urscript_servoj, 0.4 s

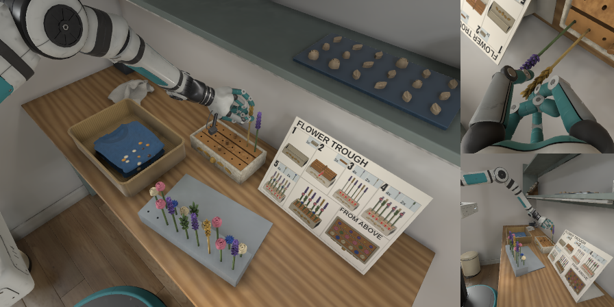R joints -16 66 76 82 -41 -135, 837 50 239, 70 -48 -52, 58 82 3, 39, tips 0 -23 147, -10 3 116, 18 24 146, -18 24 147, 20 7 91. Torso joints 885. Base. Camera 294 -403 847, 47 46 -76, 72 -70 2
servoj([-0.2758, 1.1433, 1.3193, 1.4239, -0.7219, -2.3517])
rq_move(192)
set_thumb([0.000, -0.023, 0.147])
set_index([-0.010, 0.003, 0.116])
set_middle([0.018, 0.024, 0.146])
set_ring([-0.018, 0.024, 0.147])
set_little([0.020, 0.007, 0.091])
set_torso([0.885])
set_base([0.000, 0.000, 0.0000])

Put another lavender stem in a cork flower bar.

servoj([-0.3315, 1.0748, 1.4607, 1.4027, -0.7708, -2.2551])
rq_move(191)
set_thumb([0.000, -0.022, 0.147])
set_index([-0.013, 0.004, 0.112])
set_middle([0.017, 0.024, 0.147])
set_little([0.020, 0.007, 0.094])
